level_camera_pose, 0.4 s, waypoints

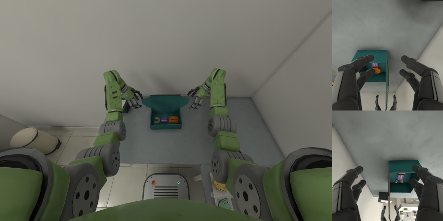R 191 636 526, -40 91 3, 1 4 -100, 110, tips 19 -63 147, 18 63 147, -18 62 147, -18 -63 147. L -200 637 515, 40 91 4, -3 -3 100, 60, tips 19 38 147, 18 -38 147, -18 -38 147, -18 38 147. Base. Head 0 55. Camera 797, 0 82 57, 100 0 0
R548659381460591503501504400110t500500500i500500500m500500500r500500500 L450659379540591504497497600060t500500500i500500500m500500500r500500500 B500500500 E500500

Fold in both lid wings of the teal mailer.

R542659381460591504498503400083t500511499i500481499m500481499r500518499 L456659379541591505497497600026t500483500i500518500m500518500r500483500
